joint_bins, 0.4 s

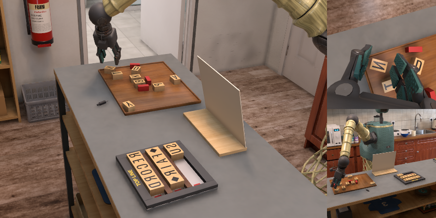R joints 135 35 -23 75 -37 -58 -66, 636 -845 72, -29 -30 -91, -72 69 0, 52. Torso joints 585. Base. Camera 1303 589 752, -47 -72 -51, -85 53 4

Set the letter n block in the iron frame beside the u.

123 129 129 128 128 133 130 118 128 128 128 128
